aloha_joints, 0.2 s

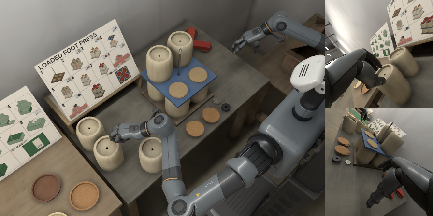R joints -17 76 22 122 106 -61 -34, 468 -342 201, 11 13 -98, 60 78 17, 96, tips 17 -13 122, 29 107 123, 6 107 124, -13 40 66. L joints 13 79 -33 123 6 -86 100, 556 426 193, 31 33 -89, -60 -66 -45, 29, tips 17 -24 124, 26 -70 125, 6 -70 125, -13 -40 67. Torso joints 574. Base. Camera 0 740 1399, 37 -38 -84, -72 -70 0
[0.232, 1.375, -0.570, 2.155, 0.103, -1.507, 1.742, 0.30, 0.017, -0.024, 0.124, 0.026, -0.070, 0.125, 0.006, -0.070, 0.125, -0.013, -0.040, 0.067, -0.293, 1.318, 0.387, 2.133, 1.857, -1.069, -0.600, 1.00, 0.017, -0.013, 0.122, 0.029, 0.107, 0.123, 0.006, 0.107, 0.124, -0.013, 0.040, 0.066, 0.574, 0.000, 0.000, 0.000]

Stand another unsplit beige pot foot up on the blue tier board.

[0.198, 1.379, -0.567, 2.131, 0.089, -1.486, 1.767, 0.31, 0.017, -0.024, 0.124, 0.025, -0.070, 0.125, 0.006, -0.070, 0.124, -0.013, -0.040, 0.067, -0.293, 1.319, 0.387, 2.133, 1.857, -1.069, -0.601, 1.00, 0.017, -0.013, 0.122, 0.029, 0.108, 0.123, 0.006, 0.107, 0.124, -0.013, 0.040, 0.066, 0.574, 0.000, 0.000, 0.000]
